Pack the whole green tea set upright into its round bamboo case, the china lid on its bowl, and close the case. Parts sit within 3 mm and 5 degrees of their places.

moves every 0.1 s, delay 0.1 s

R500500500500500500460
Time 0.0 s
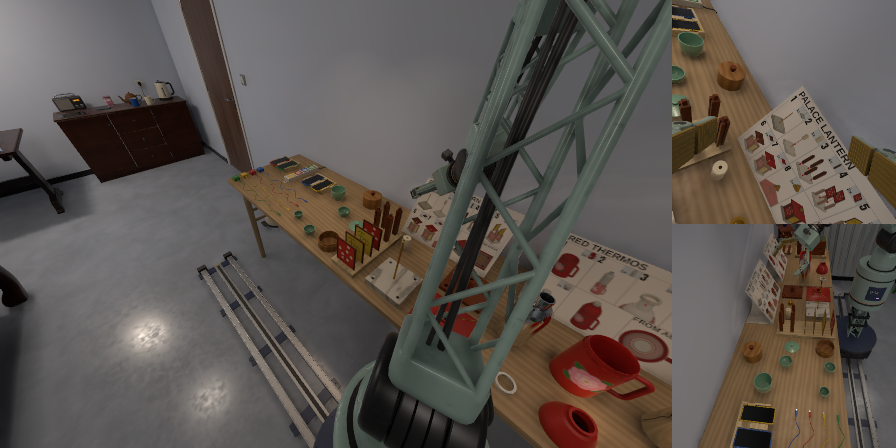C540 R601616446514563576594467510176e566456337

R495495505500497496460
R488489514499493490460
R478486526497488484500
R468487539496484480460
R461493547495482479464
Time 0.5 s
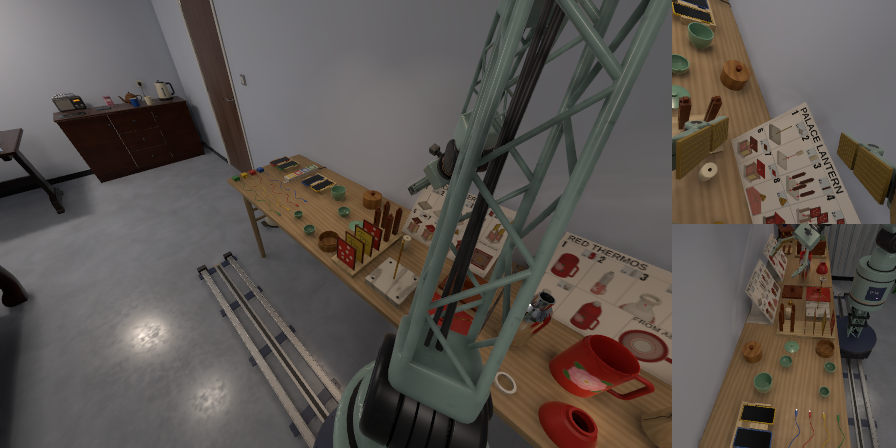C540 R592611457515563576581448527139e559455339

R459498549495481480500
R460502548495481481500
R460505547494481481500
R459508547494479481500
R460510547494476480500
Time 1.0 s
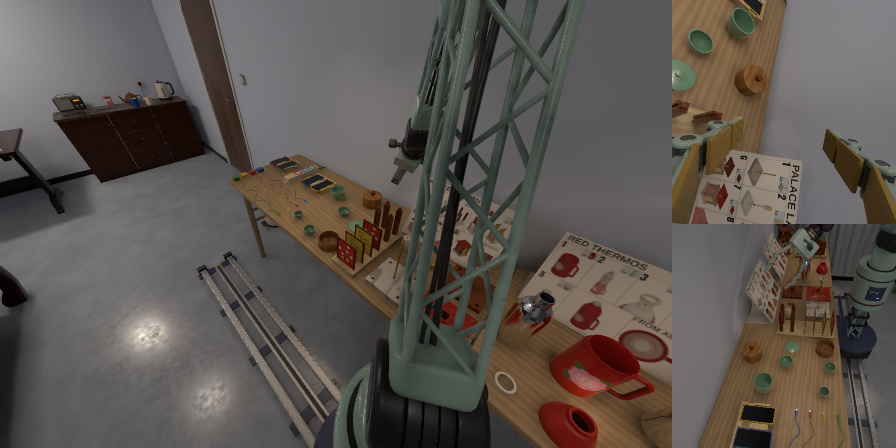C540 R569612483512567573541429558117e548460353

R461513547493473479500
R461515547493471478500
R461516547493470478500
R462517546494470478500
R468516538495475482500
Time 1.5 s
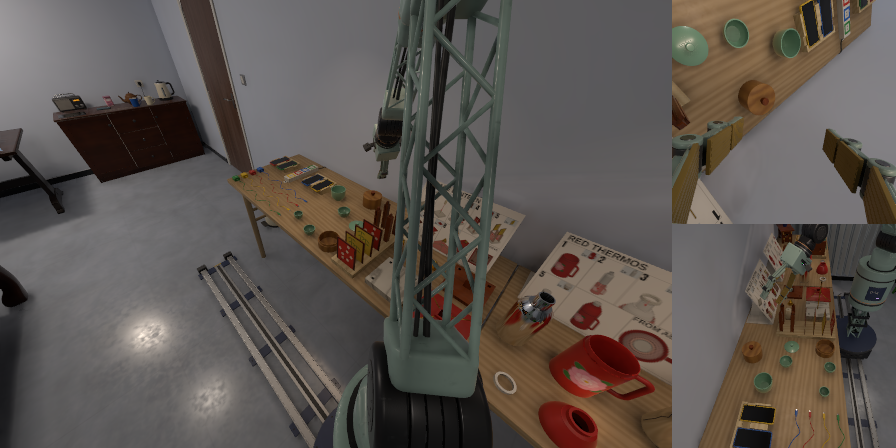C540 R547620509504575567473437572117e540471371

R477513527497482488500
R482510519498487491500
R483510518499488491500
R483511519498487492500
R479514524497483489500
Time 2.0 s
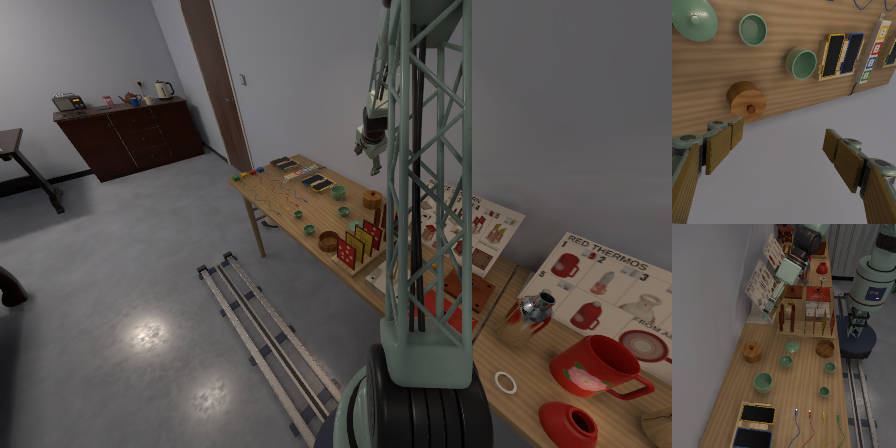C540 R536626521501578562441450564117e535480382

R472520531495477486500
R467526538493473484500
R466528540492470483500
R467532540492469484500
R469535537492469485500
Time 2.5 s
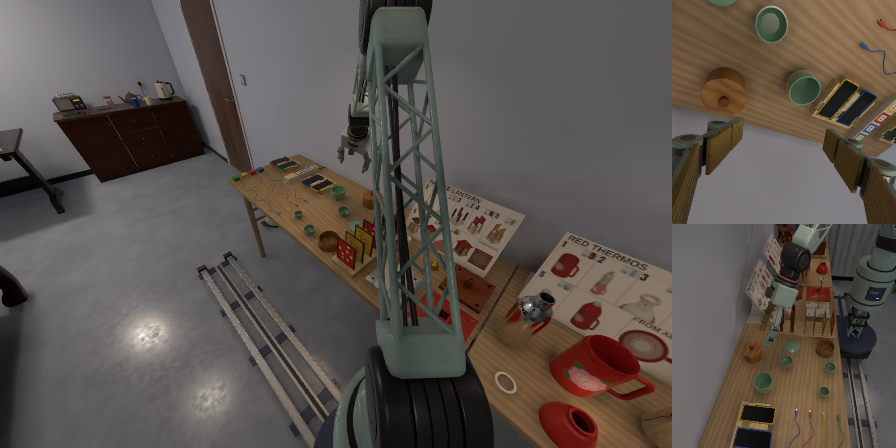C540 R519640541498588548406482528117e527501402

R471537534493471487500
R474541531495477491500
R477546529497483494500
R483547522500490497500
R488543515
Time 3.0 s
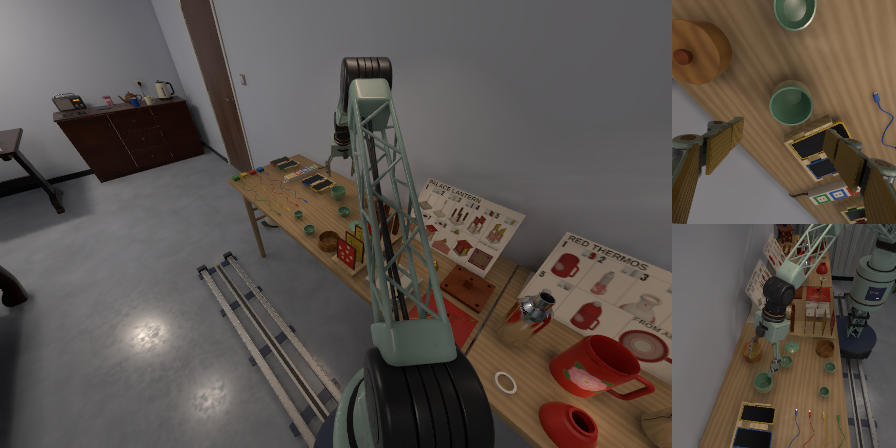C540 R505664556497594535401501489117e519532421

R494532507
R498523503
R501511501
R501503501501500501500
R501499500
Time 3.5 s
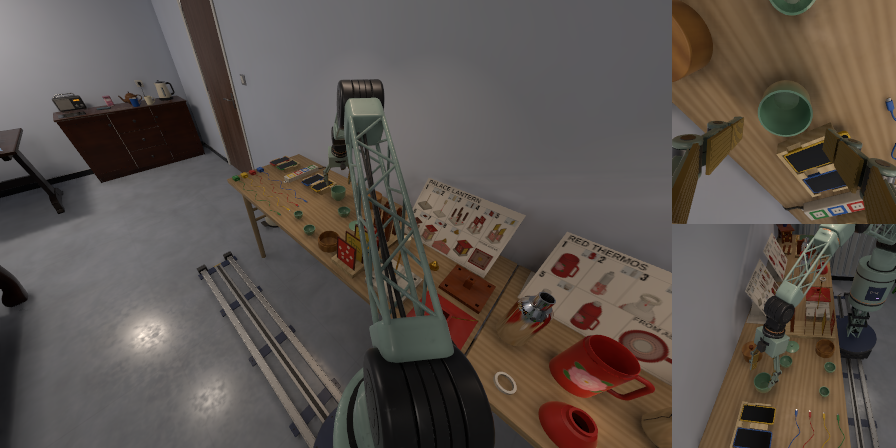C540 R503674559496593537401500489118e518539424

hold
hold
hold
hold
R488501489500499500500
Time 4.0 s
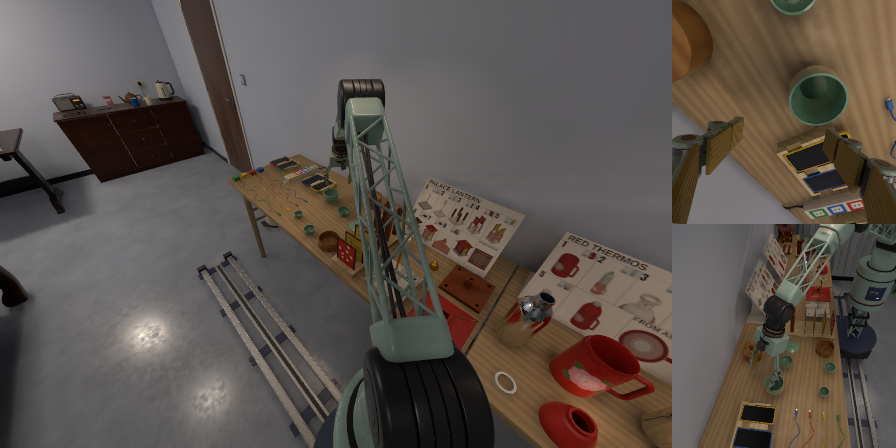C540 R504674559496593537401500489117e518539424

R477502479500498500500
R477504478500498500500
R485508484500498500500
R492507492
hold
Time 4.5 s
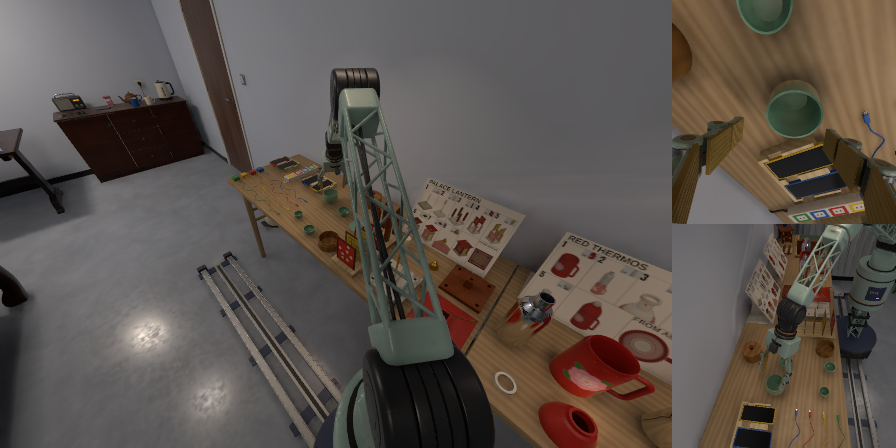C540 R495677550494592538401500486117e514533421

hold
hold
R496504496499499500500
R493509493
R495515495
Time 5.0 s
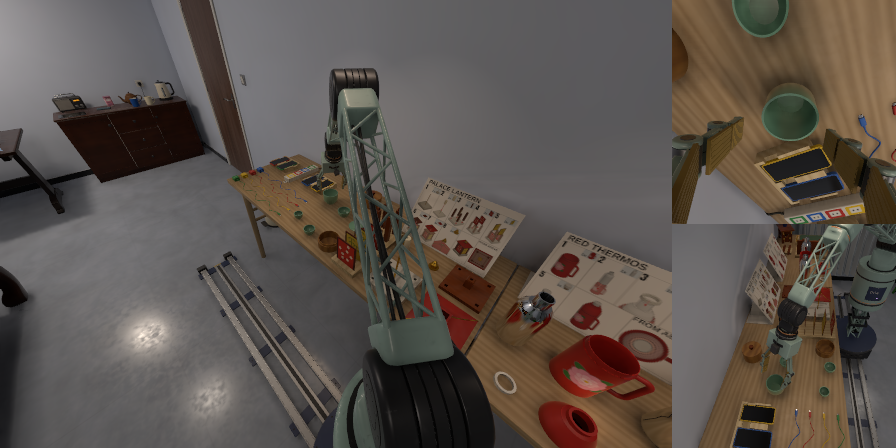C540 R493679548494593537401500485117e513533421

R499517498
R500517500
R500514500
R500511500
R500507500
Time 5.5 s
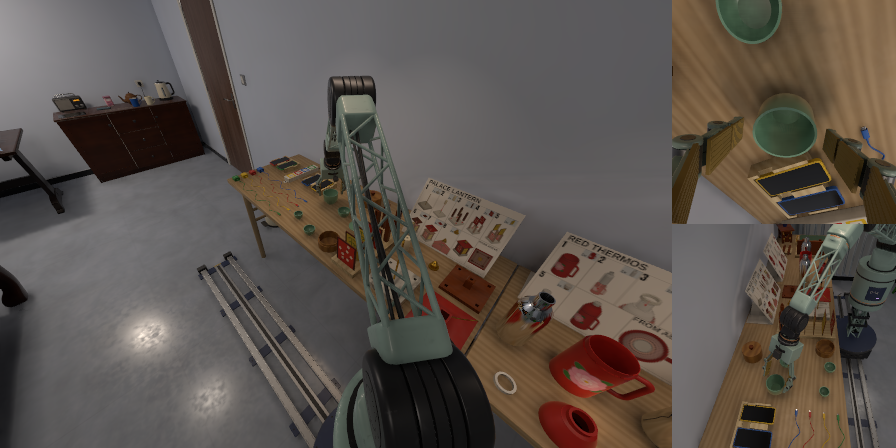C540 R492687547494593537401500485118e512538423

R500502500
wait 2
R500500501500500500469
hold
R500500500
hold
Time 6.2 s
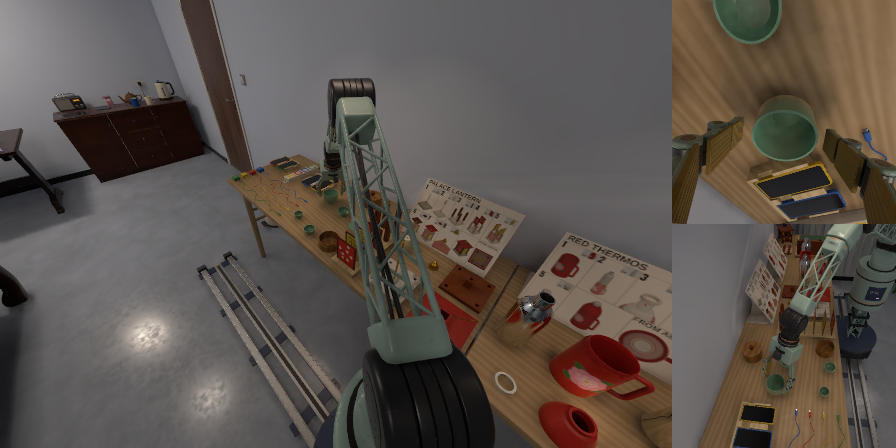C540 R492688548494593537401500485112e512539423

hold
hold
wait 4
R500493499
R500484497
R500474492
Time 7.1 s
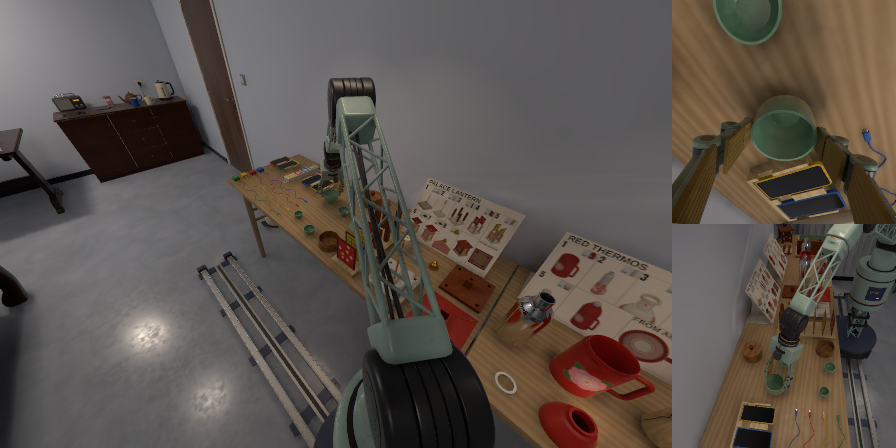C540 R492686547494593537401500485091e512536421

R500469484
R500467472
R500468461499499500500
R500475455
R500482451
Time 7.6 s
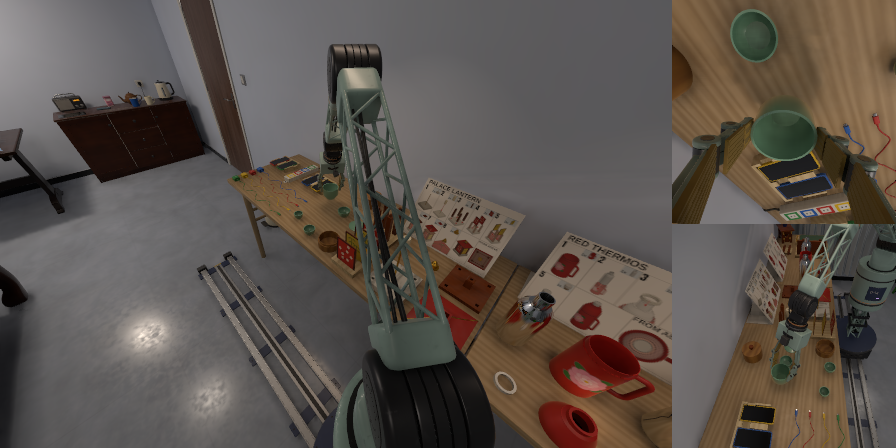C540 R493669533493592539401500484091e513513409

R499487449497499499500
R499490448
R499493447497499500500
R500496447497498500500
R500499448
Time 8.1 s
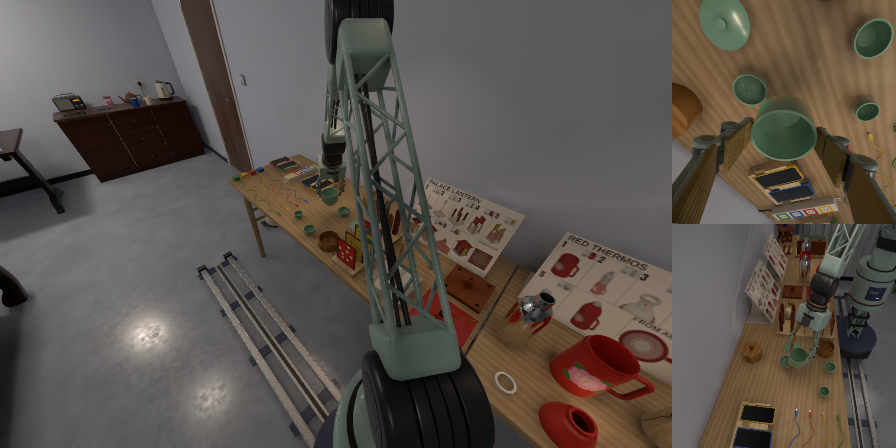C540 R493663505493592540402500483091e513494395

R500501447
R500503447497499499500
R500504447497498499500
R499506448
R499509448497499500500
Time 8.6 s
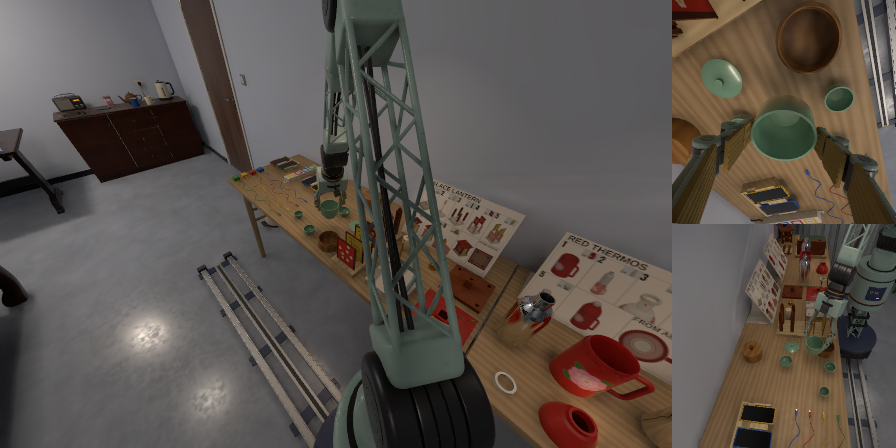C540 R494664476492592539402500480091e512484384

R499511451498498500500
R499514457
R498514469
R498513482497499499500
R499508493
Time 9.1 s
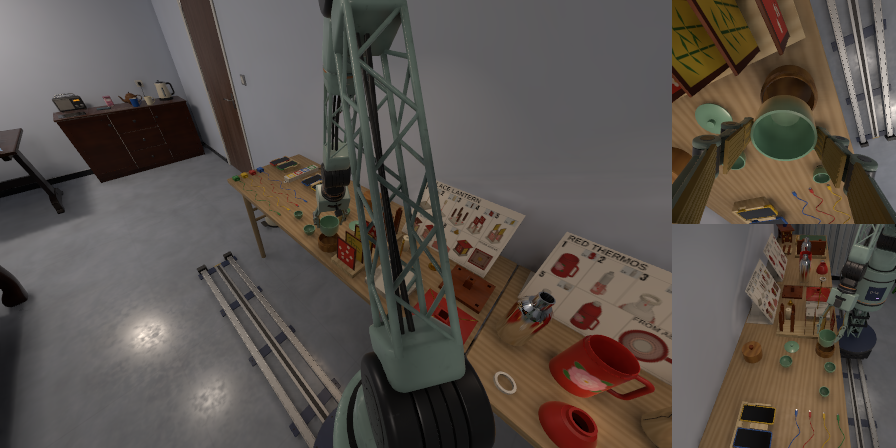C540 R494670454491592538402500478091e510482382

hold
hold
hold
R500504502
R500509504
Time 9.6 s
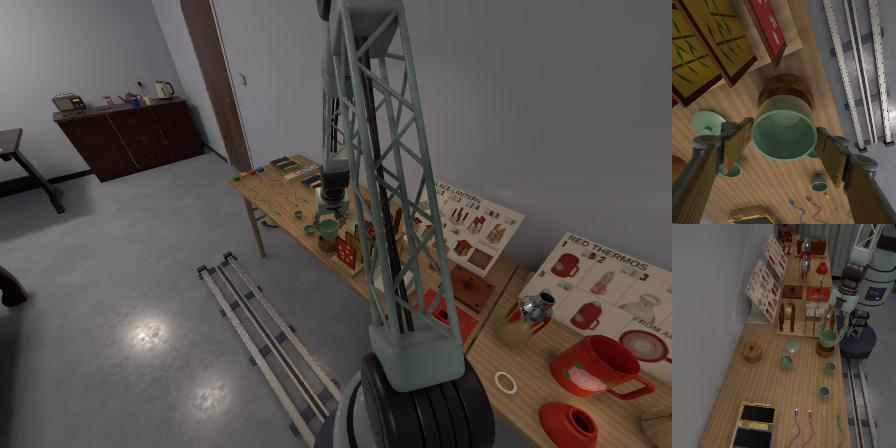C540 R494672453492593536403500477091e510483383

R499515503
R500517501
R500519500
R500520500
R500517500
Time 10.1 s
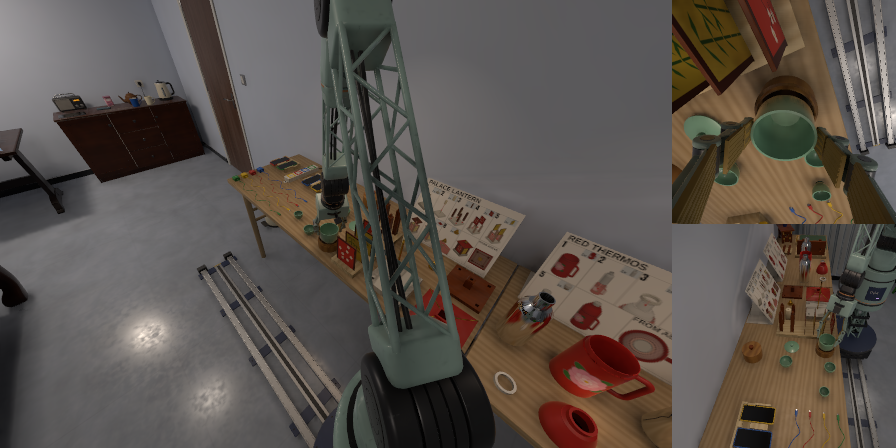C540 R494681454492593536403500477091e508491390

R500512499
R500507499
R500504500
R500502500
hold
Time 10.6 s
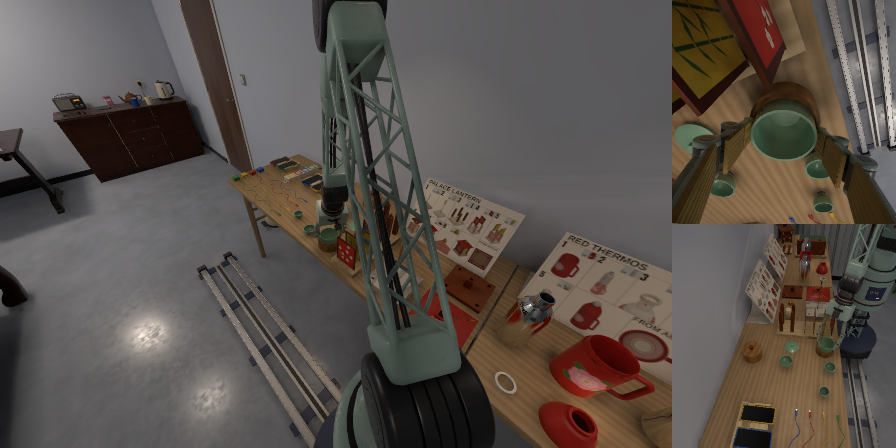C540 R494686454492593536403500477091e508494393

hold
R500501500500500500514
hold
hold
hold
hold
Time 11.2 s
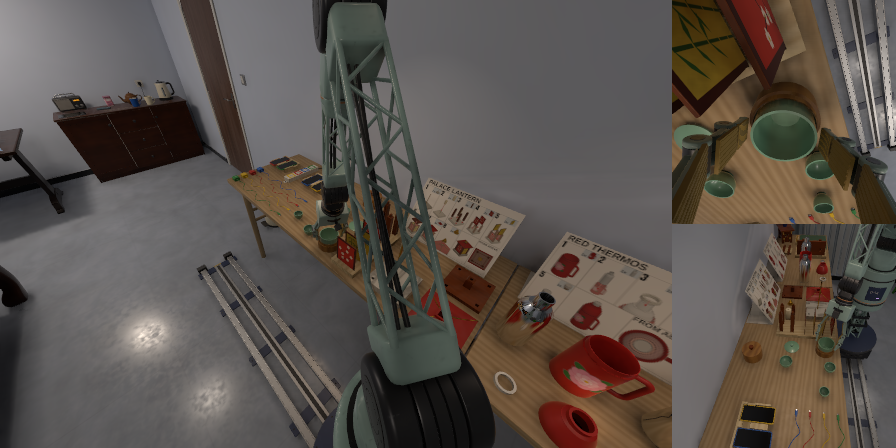C540 R494686454492593537403500477105e508494393

hold
R500496500
R500488500
R500480500
R500474500
R500479500
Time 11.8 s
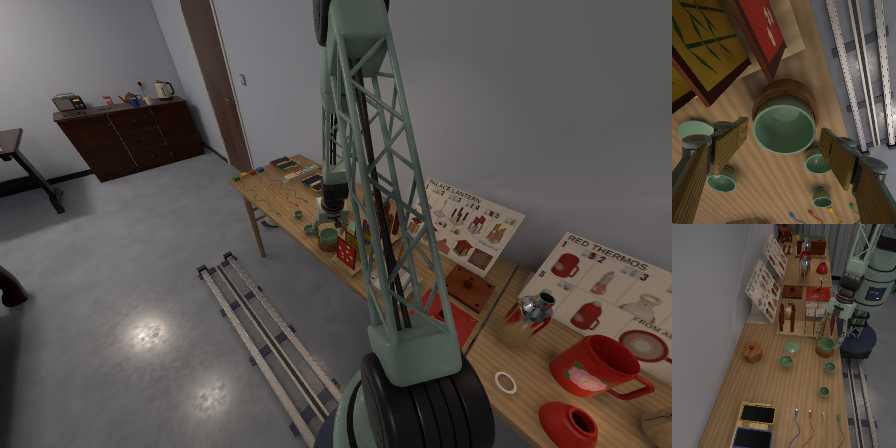C540 R494680454492593537403500477105e509488388

R500490500
hold
hold
hold
R503493508498501500460
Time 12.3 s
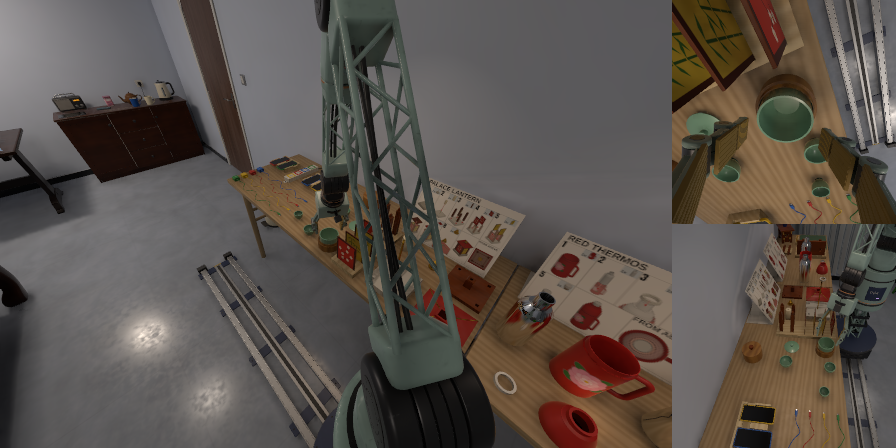C540 R494676454492593537403500477105e509486386

R506487518496502499460
R510489531494503499460
R512496540493503499460
R515501544492503499460
R515502543493503499460
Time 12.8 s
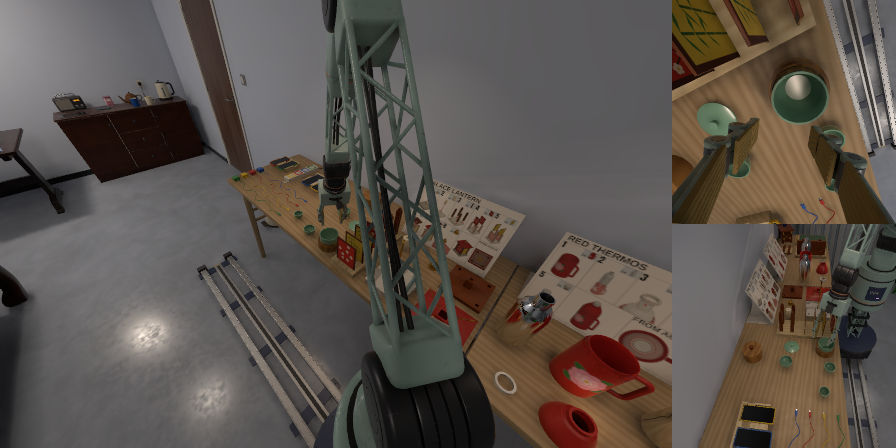C540 R498672469494596527402499482061e514489390

R514504544494503498464
R514507544494503498500
R514509543494503499500
R515510543495502499500
R514511542495502499500
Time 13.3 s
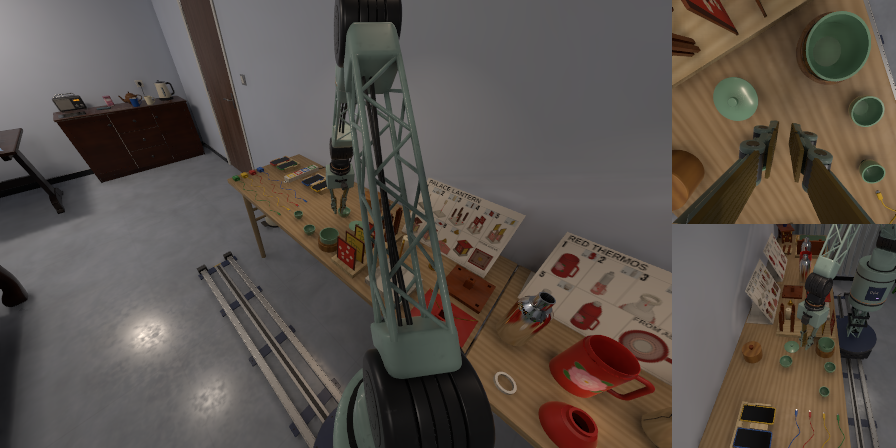C540 R506675493498599511401499487018e518507405

R513513541495502499500
R513516539495502499500
R510517534496502499500
R507516523
R504513513
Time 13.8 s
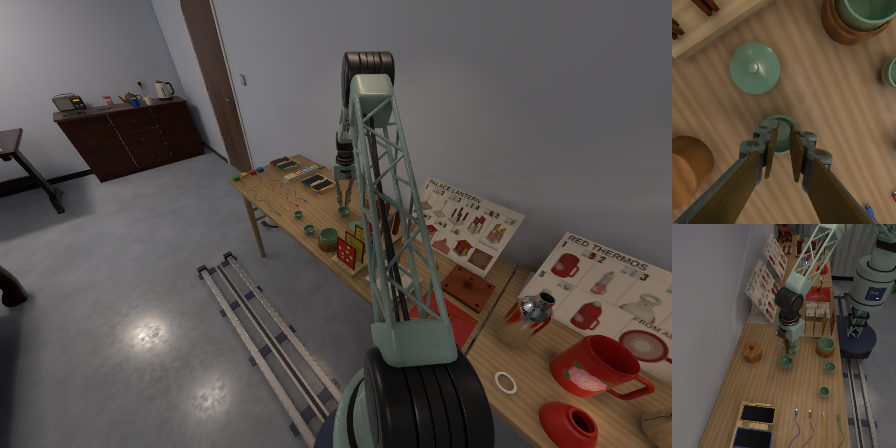C540 R512682513500600498400499491018e521530420

R501507505
R500503501
hold
hold
R499509500
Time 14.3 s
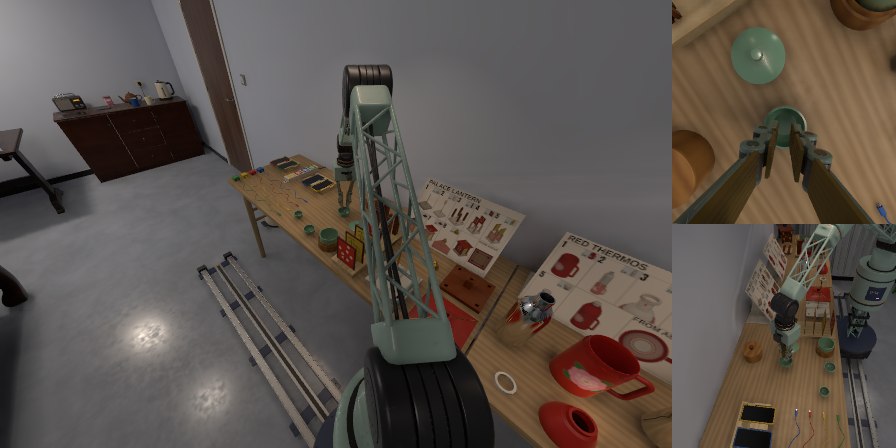C540 R513685516500600500400500491018e521531421

R499516500
R500517500
R500512500
R500507500
R500505500
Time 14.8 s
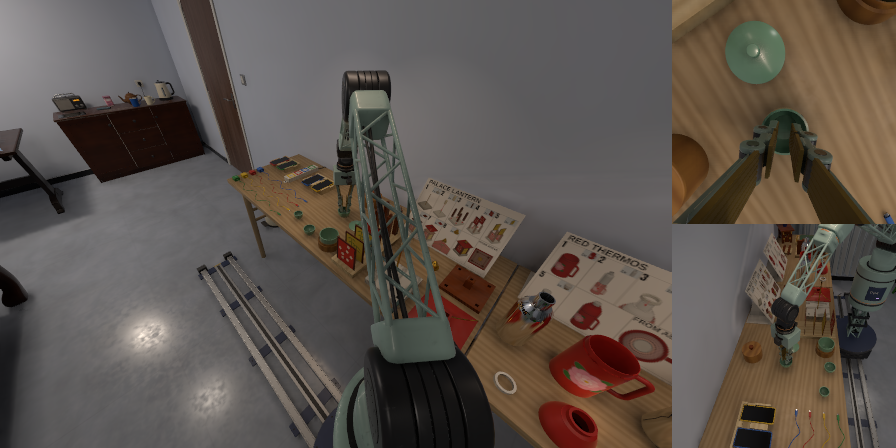C540 R512691516500600500400500491018e521535422

R500502500
R500501500
hold
hold
R500500500500500500524
hold
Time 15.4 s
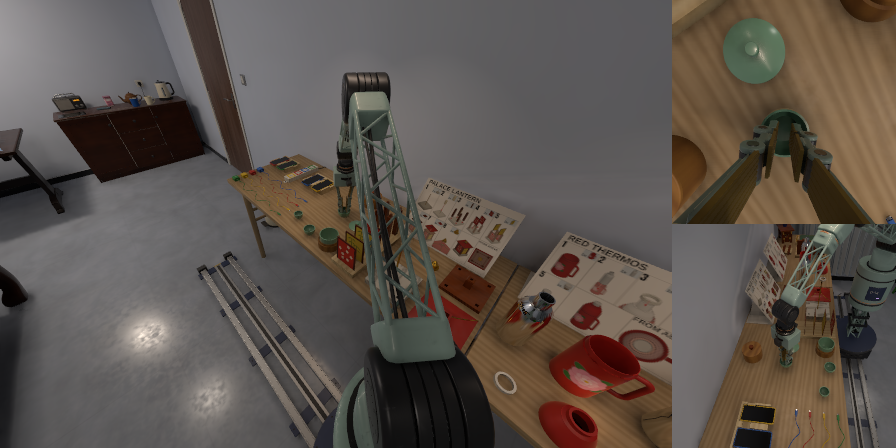C540 R512693516500600500400500491018e521535423

hold
hold
hold
hold
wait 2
R500493500
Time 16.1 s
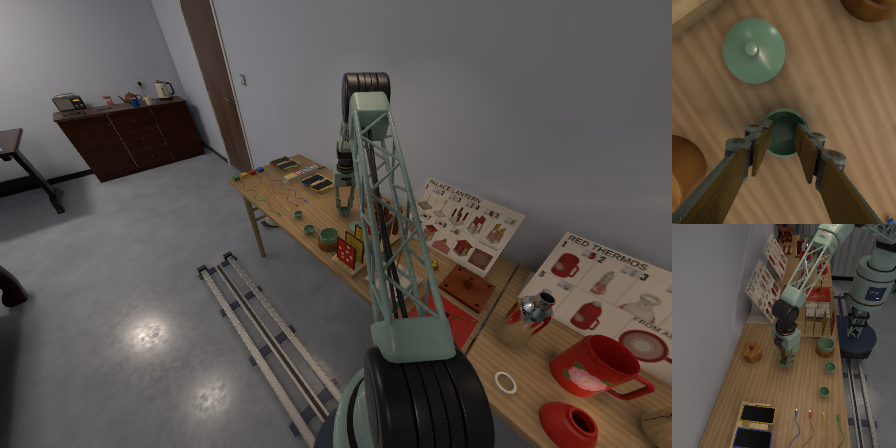C540 R512693516500600500400500491040e521535423

R499485498
R498476494
R496471489
R493468480499499500500
R490467471
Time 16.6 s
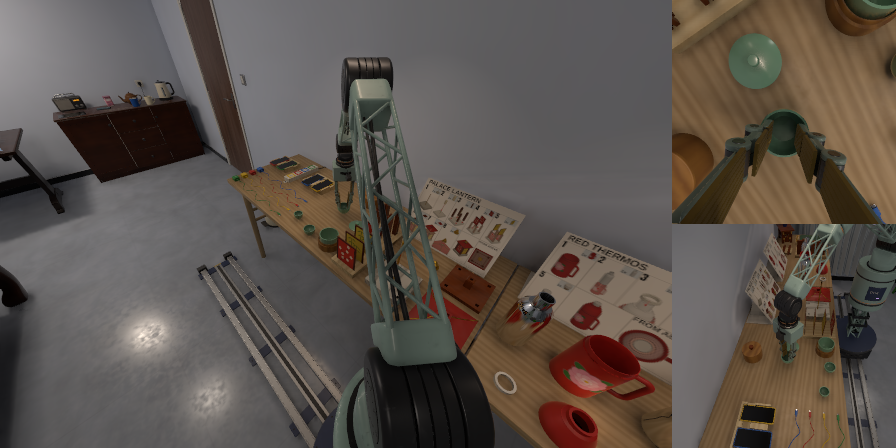C540 R511680510500600501401500490040e520523416

R488472464499498500500
R486477460499497500500
R485483458498497500500
R485486456
R485491455498498500500
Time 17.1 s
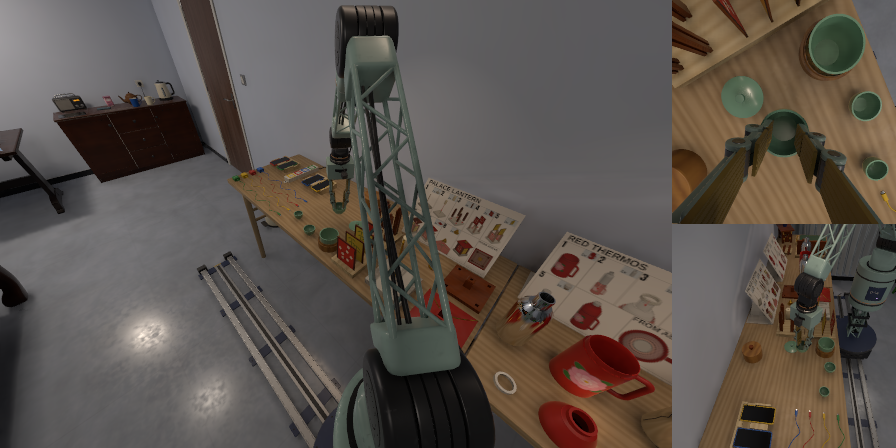C540 R505669491500600502401500486040e517506405

R485494455498497500500
R485497455497496500500
R485500455497496500500
R485504458498497500500
R487507463498498500500
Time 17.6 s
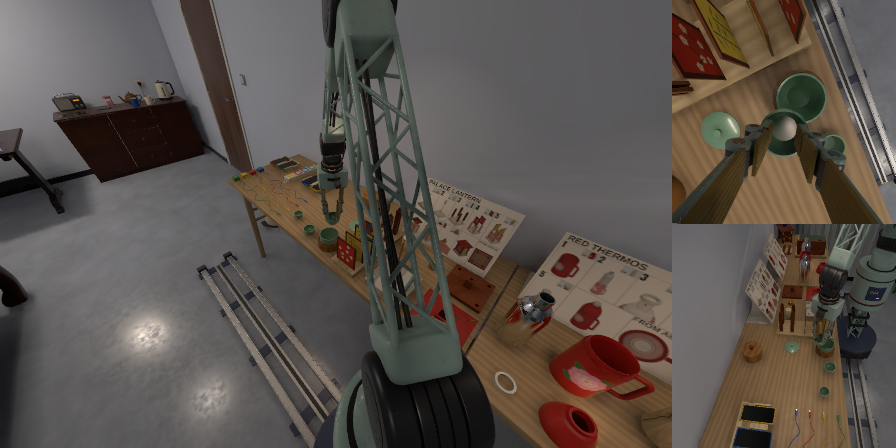C540 R496667464500600502402500480040e511490391

R491510474497498500500
R495511484
hold
R499502498
R500500500
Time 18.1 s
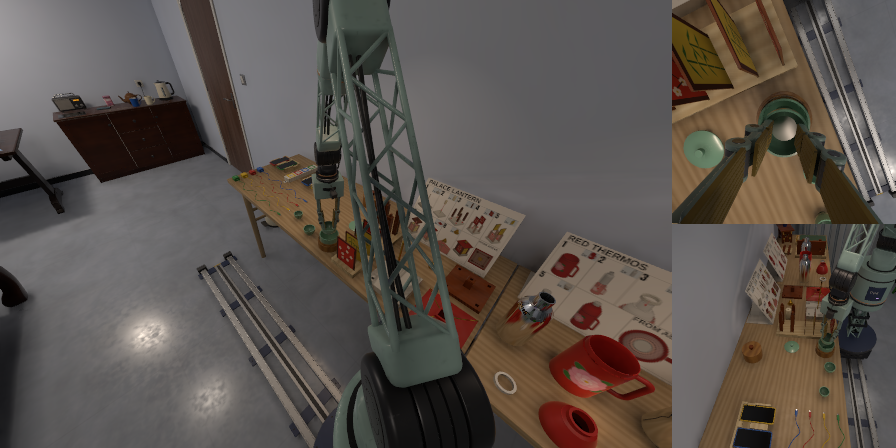C540 R493671456500600500402500478040e508490390

hold
hold
R500515500
R500530500
R500534500
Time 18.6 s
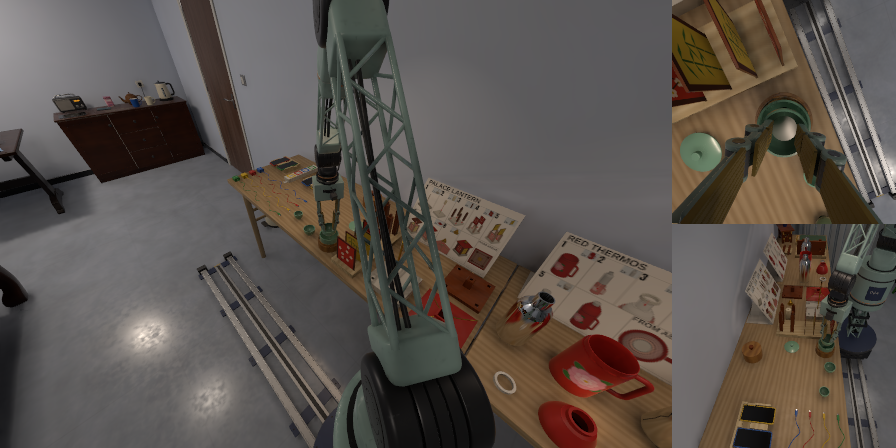C540 R493678456500600499402500478040e508494393

R500526499
R500520500
R500518500
R500511500
R500506500
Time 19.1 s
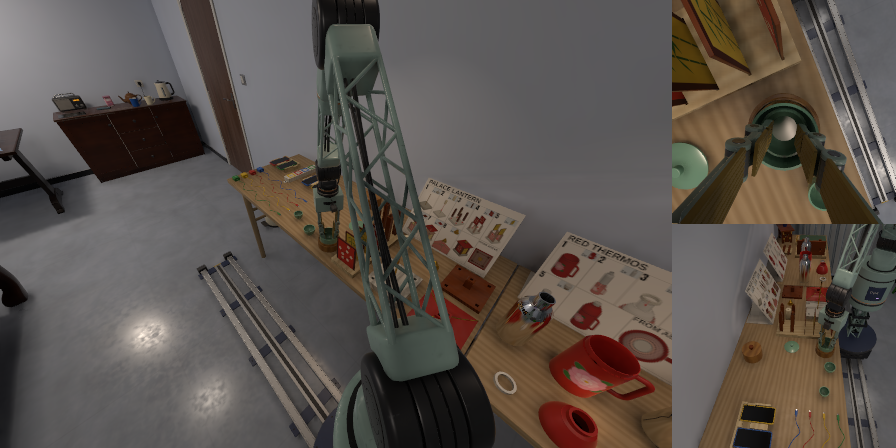C540 R493689456500600499402500478040e506502400

R500503500
hold
hold
R500501500500500500490
R500501500500500500490
R500501500500500500490
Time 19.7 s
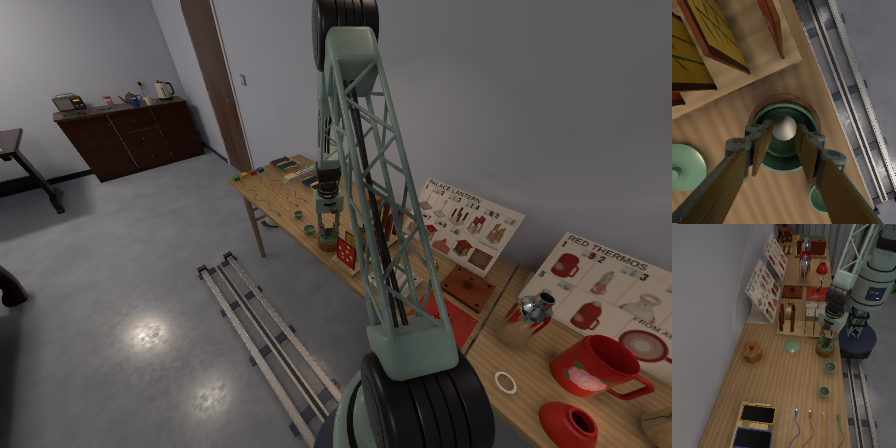C540 R493690456500600500402500478040e506502400

R500500500500500500490
R500500500500500500476
hold
hold
hold
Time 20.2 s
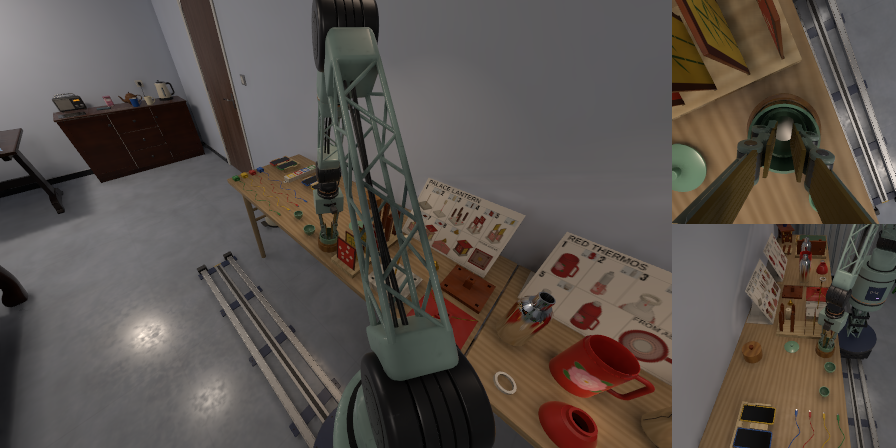C540 R493690456500600500402500478015e506502400

hold
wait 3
R500493500
R500485500
R500477499
R499474501500499500500
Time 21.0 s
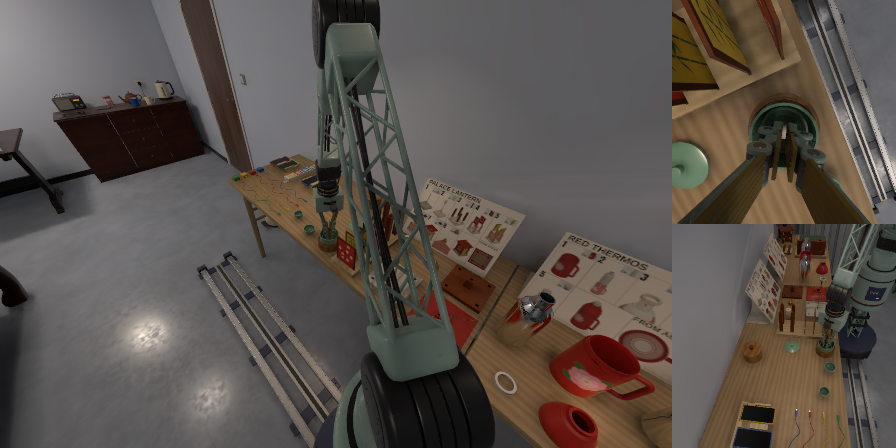C540 R493686456500600500402500478006e507498397

R494476505
R486483511500498500500
R475491519499497500500
R467497526500496500500
R465504529500496500500
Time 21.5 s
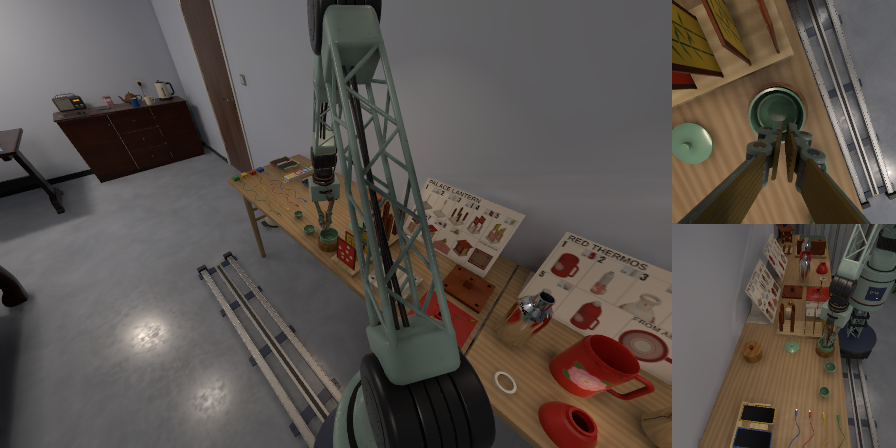C540 R485676462500600500403500475006e502497395

R465509528500496500500
R468514525501497500500
R473518521502498501500
R483517514502498501500
R492515507
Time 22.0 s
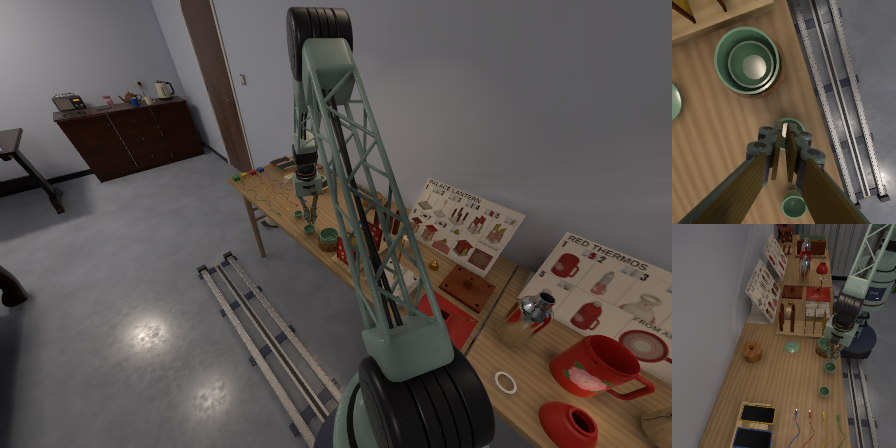C540 R468682475501600499405501469006e492510402

R497509502
hold
hold
hold
R500509500
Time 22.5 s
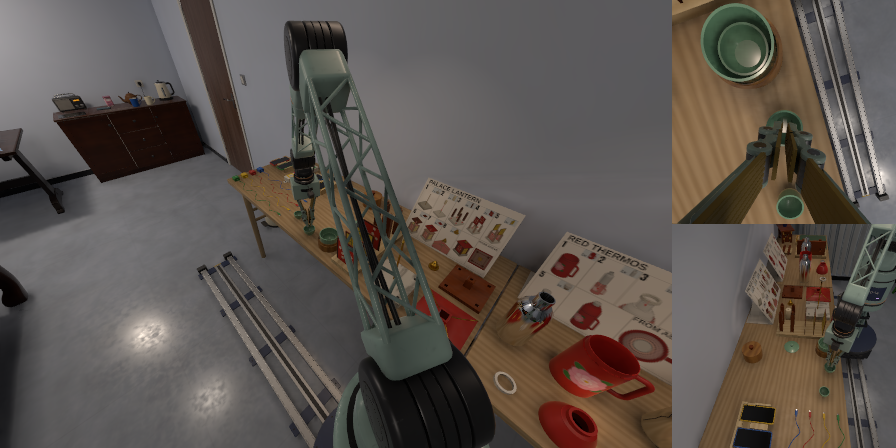C540 R467685476500600500405500468006e491511403

R500516500
R500517501
R500512500
R500509500
R500506500
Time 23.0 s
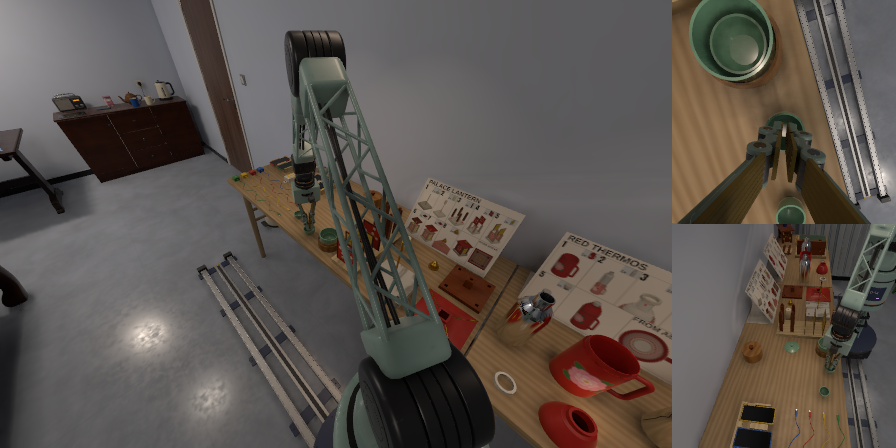C540 R467692476500600500405500468006e490516406

hold
hold
R500500500500500500522
hold
hold
hold
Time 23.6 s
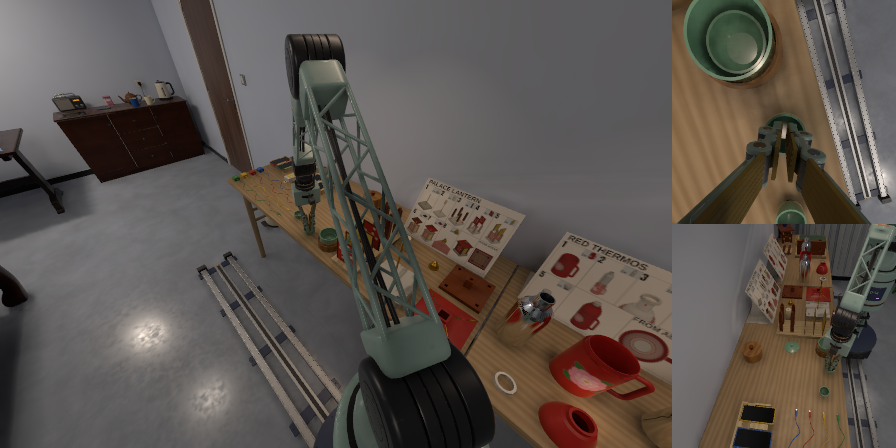C540 R467693476500600500405500468017e490517406

hold
hold
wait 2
R500494500
R500487499
R502478498
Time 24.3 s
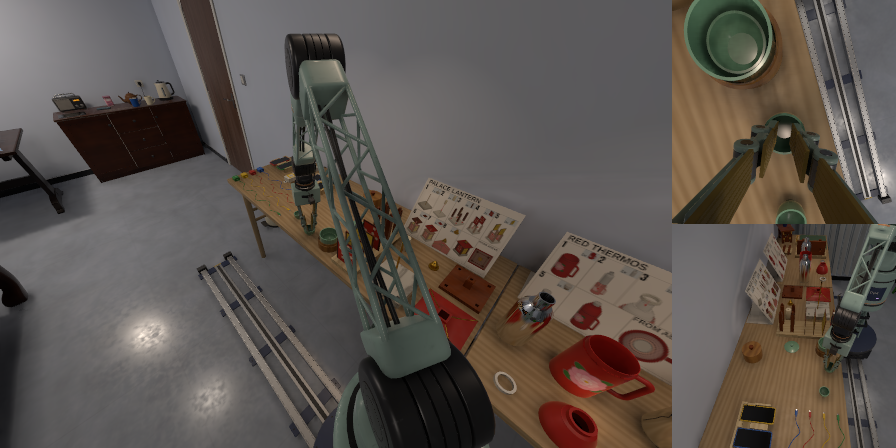C540 R467692476500600500405500468026e491515405

R504472497
R510467493500501500500
R515465488499502500500
R521469483499502500500
R526475480499503500500
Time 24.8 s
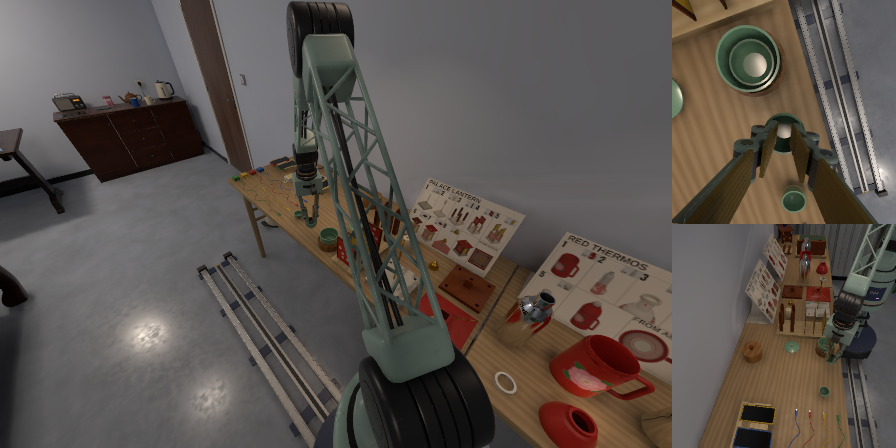C540 R472675472500600501405500470026e497500396

R530483476499504500500
R532491475499504500500
R531499476499503499500
R528504478498503499500
R520508484
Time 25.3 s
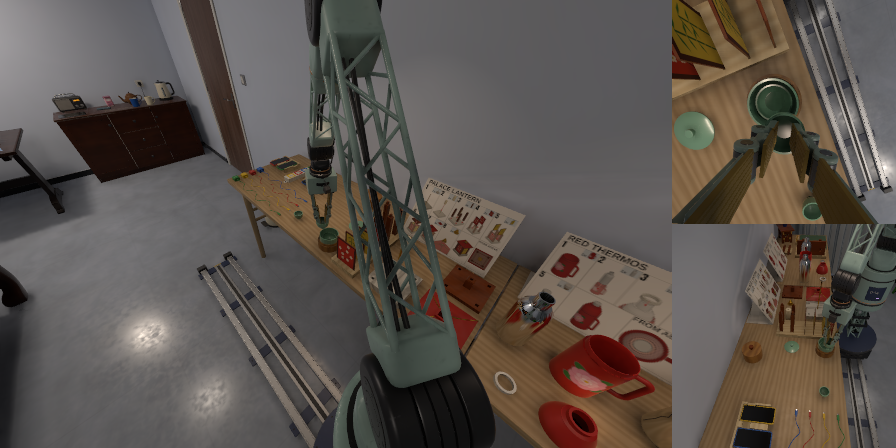C540 R489669459499600502403500476026e507490389

R512509491498501499500
R505506496499501499500
hold
hold
hold
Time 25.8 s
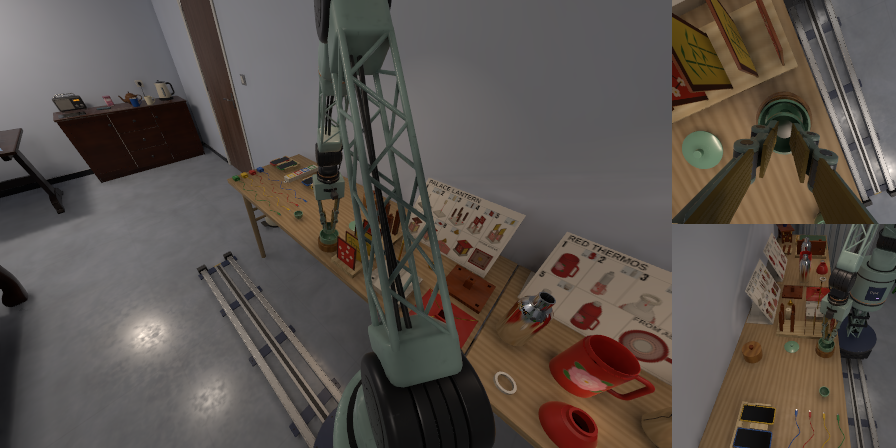C540 R494672456499600501402500478026e509490390

hold
R500514500
R499527500
R499529500
R500522499
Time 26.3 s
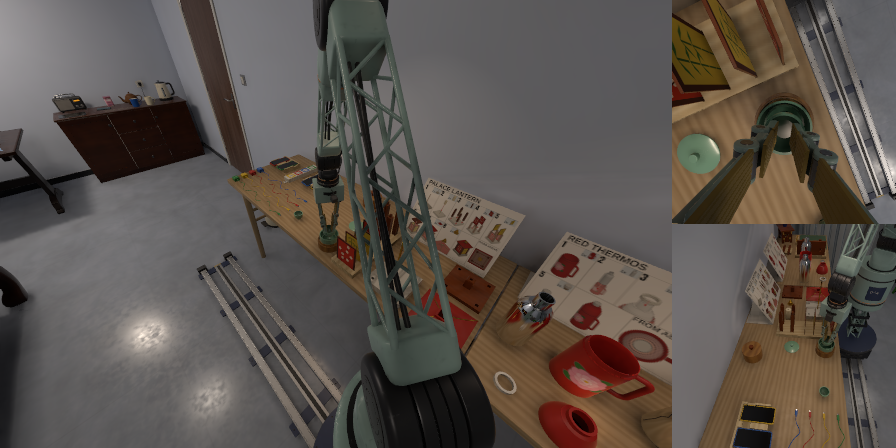C540 R493680455500600500402500478026e507496395

R500518500
R500516501
R500510500
R500506500
hold
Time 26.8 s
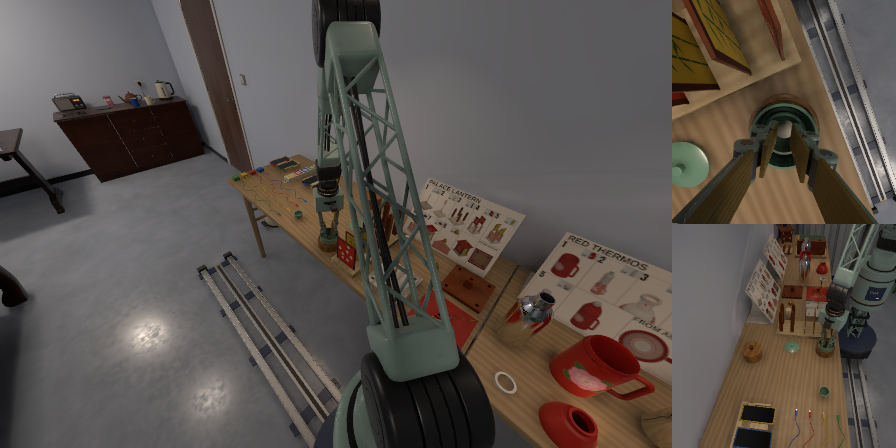C540 R493688456500600500402500478026e506501399

hold
hold
R500500500500500500490
R500500500500500500490
R500500500500500500490
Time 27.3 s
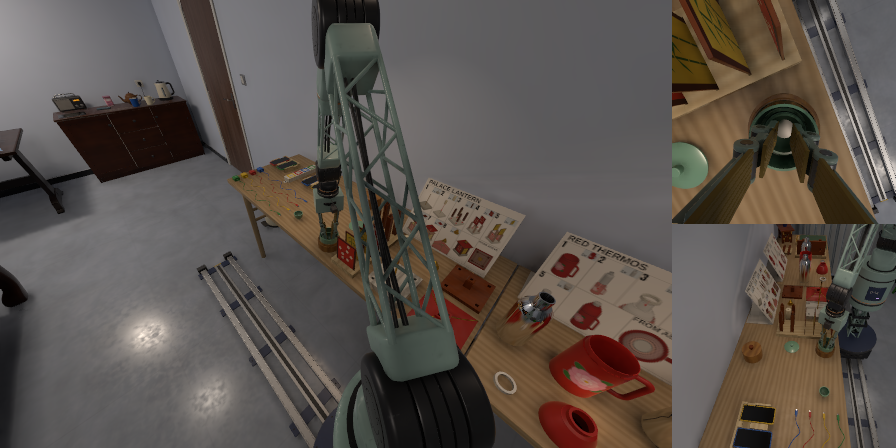C540 R493688456500600500402500478020e506501399

R500500500500500500480
hold
hold
hold
hold
